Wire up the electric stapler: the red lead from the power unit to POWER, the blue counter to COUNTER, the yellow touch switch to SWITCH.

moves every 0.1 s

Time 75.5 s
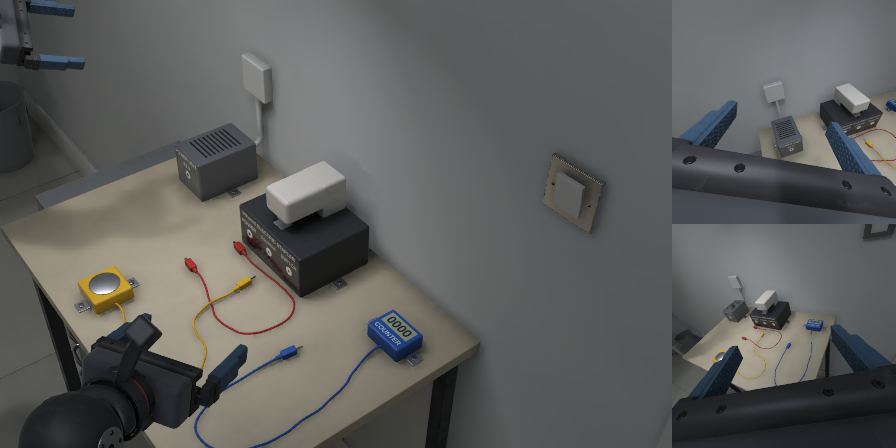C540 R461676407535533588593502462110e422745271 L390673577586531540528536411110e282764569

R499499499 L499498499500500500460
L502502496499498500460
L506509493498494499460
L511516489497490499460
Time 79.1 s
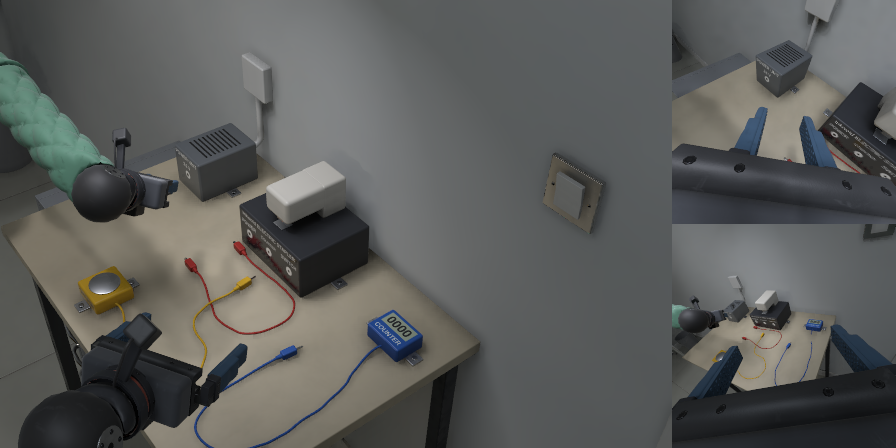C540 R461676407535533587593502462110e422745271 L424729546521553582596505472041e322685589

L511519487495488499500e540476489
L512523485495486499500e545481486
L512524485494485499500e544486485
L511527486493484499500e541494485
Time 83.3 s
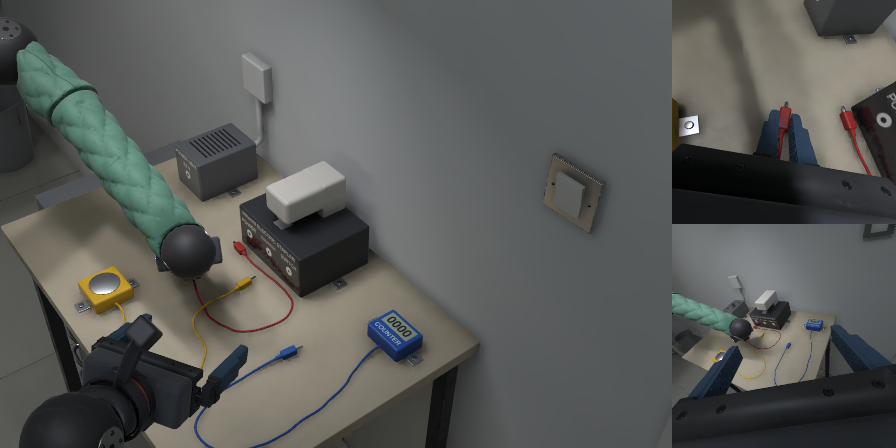C540 R461676407535533588593502462110e422745271 L432765540484568571598500522013e353679578

L494480514501509500500
L493486519501514500500
L491491524500517500500e467494513
L490492528500518500500e460495515
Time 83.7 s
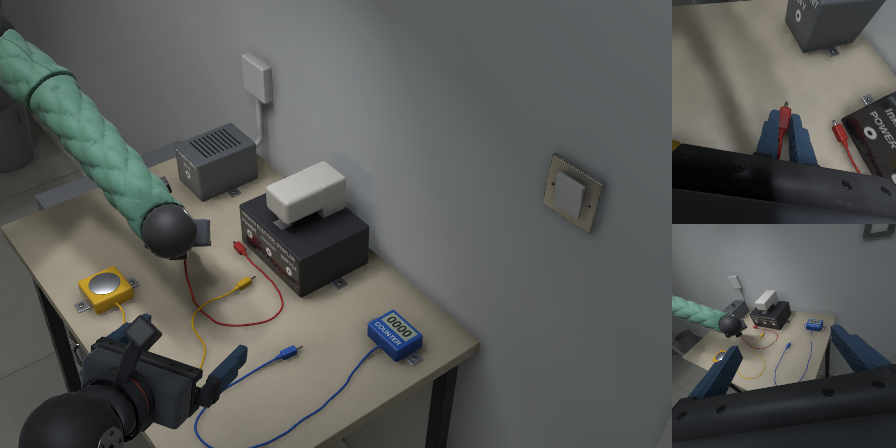C540 R461676407535533588593502462110e422745271 L430759547496568573600500505013e341676583

L488494530500519500500e455499515
L488495529500519500500
L489495529500519500500
L489496528501519500500
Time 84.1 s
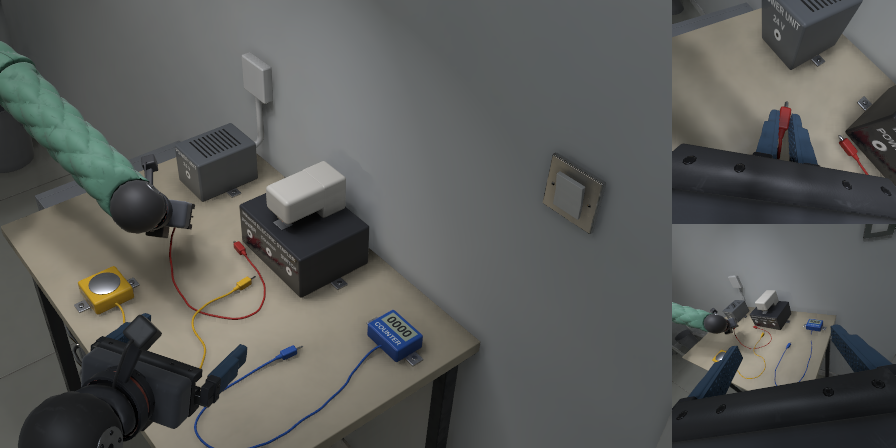C540 R461676407535533588593502462110e422745271 L426757560515568571598501478013e320677589

L489497527500519500500e447517509
L489498528500520499500e442520507
L488499527500519499500e444519504
L488499527500519499500
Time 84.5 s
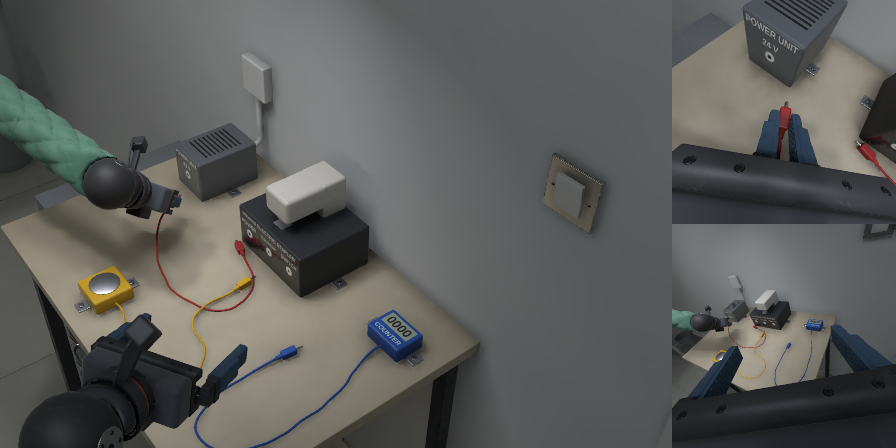C540 R461676407535533588593502462110e422745271 L422757570532568565590501455013e294684593

L489499527500519500500
L489500526500519500500
L490501524501518499500
L492501522500517499500
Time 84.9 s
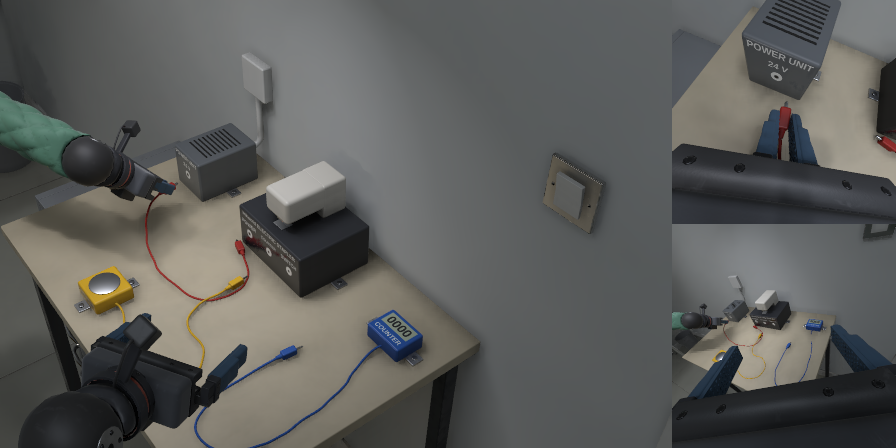C540 R461676407535533588593502462110e422745271 L417758583550568553573501431013e273691591

L495501519500513500500
L499501516500509500500
L504502512500505500500
L506502510
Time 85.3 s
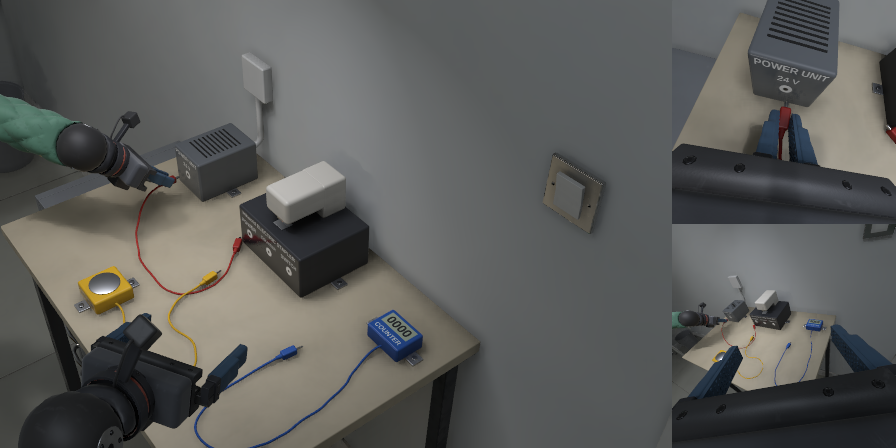C540 R461676407535533587593502462110e422745271 L417759590557568546562501422013e265693590

L504500505
L501499502
hold
hold
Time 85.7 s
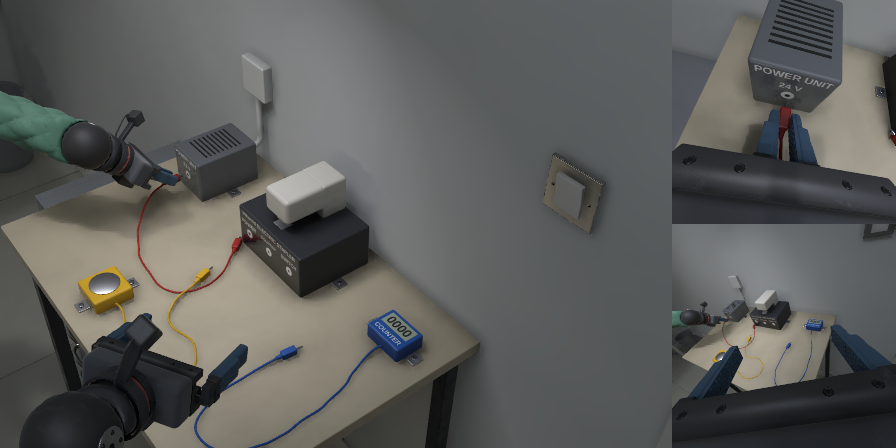C540 R461676407535533588593502462110e422745271 L418760592557568545562501421013e265693590

hold
L501498501500501500500
L502499502
L503499503500501500500
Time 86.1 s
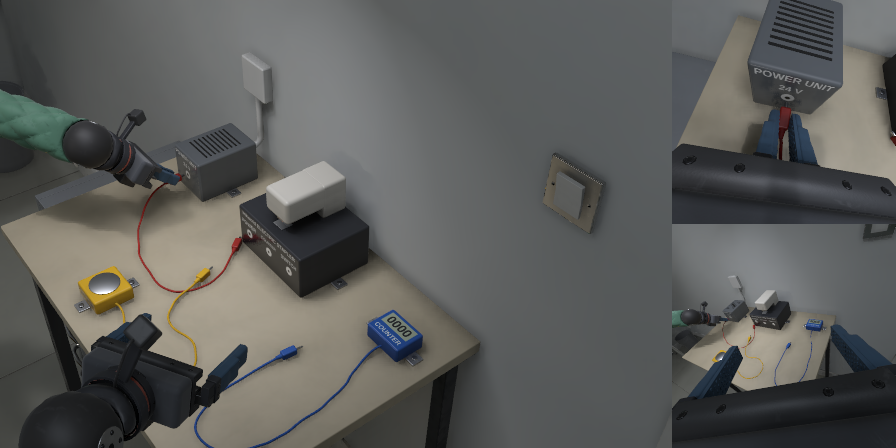C540 R461676407535533587593502462110e422745271 L419760593557569545561501421013e266693590

L503498502
L504497502
L504498502
L504498502
